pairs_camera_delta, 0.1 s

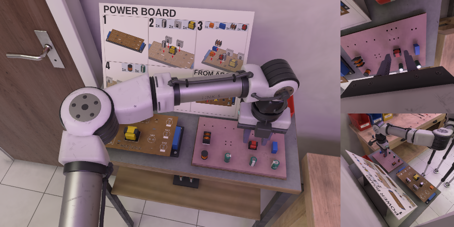R 223 67 710, 6 59 80, 98 12 -16, 36. Camera 675, -6 -59 -80

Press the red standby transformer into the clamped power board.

position x=+0 y=+4 z=+6 rotation rx=+0.0 ry=+0.1 rz=+0.0
